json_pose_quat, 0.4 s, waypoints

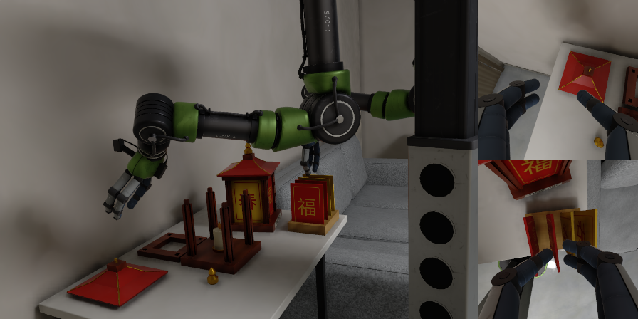R 399 -117 995, 13 -11 -98, 36 -92 15, 13, tips 0 -16 145, 12 14 146, -12 14 146. L 371 523 1048, 43 39 -82, 56 -82 -9, 51, tips 0 35 146, 12 -34 146, -12 -34 147. Base. Camera -460 856 1299, 77 -61 -19, -64 -77 -8
{"right": {"position": [0.399, -0.117, 0.995], "rotation": [0.068, 0.978, 0.187, 0.056], "gripper": 0.013, "thumb": [0.000, -0.016, 0.145], "index": [0.012, 0.014, 0.146], "middle": [-0.012, 0.014, 0.146]}, "left": {"position": [0.371, 0.523, 1.048], "rotation": [0.131, -0.915, -0.269, -0.271], "gripper": 0.051, "thumb": [0.000, 0.035, 0.146], "index": [0.012, -0.034, 0.146], "middle": [-0.012, -0.034, 0.147]}, "base": [0.000, 0.000, 0.000]}

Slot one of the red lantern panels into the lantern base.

{"right": {"position": [0.401, -0.118, 0.955]}, "left": {"position": [0.371, 0.522, 1.048], "rotation": [0.132, -0.915, -0.268, -0.271], "gripper": 0.052, "index": [0.012, -0.034, 0.147]}}
